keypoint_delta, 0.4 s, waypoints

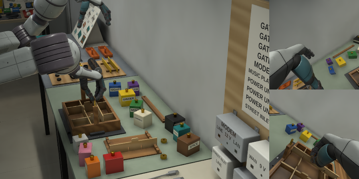R -199 750 1650, 9 100 3, 94 -10 34, 0, tips 22 48 153, 33 69 154, 9 68 155. L -209 476 1914, 0 100 0, -95 0 -32, 119, tips 22 14 152, 34 -129 154, 9 -130 154. Base. Camera 1708, -1 40 92, 100 2 0

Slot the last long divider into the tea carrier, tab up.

R499506503500501496500501496t501510497i500497499m499496498 L500500500t500500500i499500500m500500500 B500500500
